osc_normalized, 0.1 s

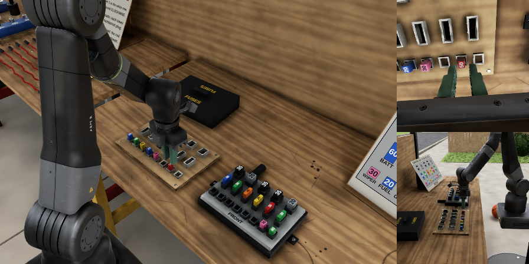R 421 93 68, 0 -1 -100, -1 -100 1, 20. Base. Camera -56 -493 795, 55 54 -64, 70 -72 -1

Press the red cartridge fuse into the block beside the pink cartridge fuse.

[-0.002, 0.002, -0.004, 0.000, 0.000, 0.000, 0.64, 0.000, 0.000, 0.000]
